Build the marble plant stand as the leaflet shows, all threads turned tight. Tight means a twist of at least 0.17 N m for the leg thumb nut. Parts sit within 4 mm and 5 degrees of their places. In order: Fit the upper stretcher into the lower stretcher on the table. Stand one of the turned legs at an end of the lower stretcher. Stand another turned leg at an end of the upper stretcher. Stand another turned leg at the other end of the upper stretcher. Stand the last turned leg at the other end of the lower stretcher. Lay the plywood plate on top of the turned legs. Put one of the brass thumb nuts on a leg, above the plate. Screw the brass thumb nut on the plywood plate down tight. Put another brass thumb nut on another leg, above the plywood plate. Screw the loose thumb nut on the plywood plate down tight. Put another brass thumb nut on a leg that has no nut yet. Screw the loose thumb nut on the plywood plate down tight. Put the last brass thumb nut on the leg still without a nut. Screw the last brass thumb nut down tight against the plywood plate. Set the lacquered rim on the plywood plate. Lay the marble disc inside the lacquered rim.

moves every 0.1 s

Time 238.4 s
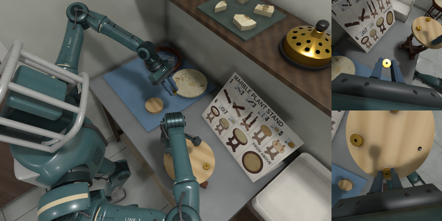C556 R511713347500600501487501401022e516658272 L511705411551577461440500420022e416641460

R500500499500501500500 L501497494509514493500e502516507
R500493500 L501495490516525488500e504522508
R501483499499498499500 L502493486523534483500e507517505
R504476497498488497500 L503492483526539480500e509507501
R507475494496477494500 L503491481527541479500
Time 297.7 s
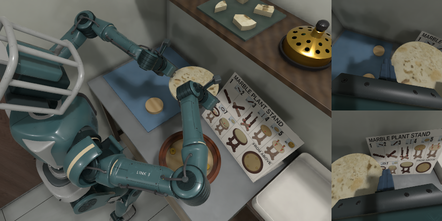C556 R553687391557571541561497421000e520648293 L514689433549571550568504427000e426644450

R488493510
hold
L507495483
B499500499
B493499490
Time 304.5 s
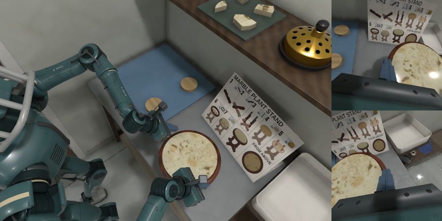C556 R539702310566570528539500408004e465658230 L512704366566570529539501408000e435651412

R473467484500500500540 L469466492500500500540e490478506
R471471485500500500540 L468471488500500500540e491480503
R474480488500500500538 L474481490500500500540e493485500
R485490493 L485491494500500501540
R494496497 L493496497500500501540
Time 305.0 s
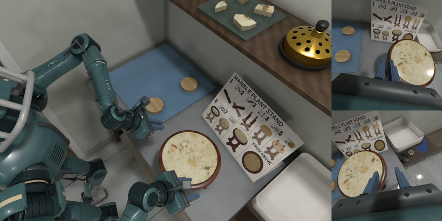C556 R526689303566569529540501408049e456661222 L499692362566570528539501408015e431643414

R499499500 L499499499500500500540
L500500500500500500536
hold
hold
hold
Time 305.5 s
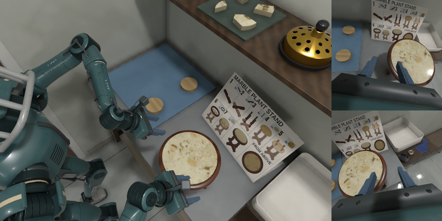C556 R526689303566569529540501408060e456661222 L498691362566570528539501408059e431643414

hold
hold
hold
hold
hold
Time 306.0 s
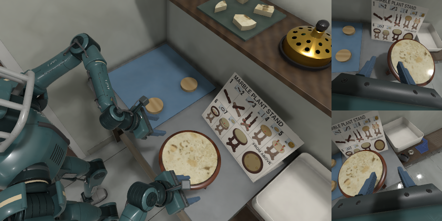C556 R526689303566569529540501408060e456661222 L498691362566570528539501408060e431643414

hold
hold
hold
hold
hold
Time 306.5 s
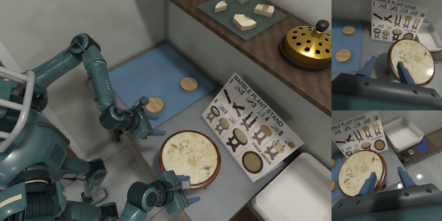C556 R526689303566569529540501408060e456661222 L498691362566570528539501408060e431643414

done
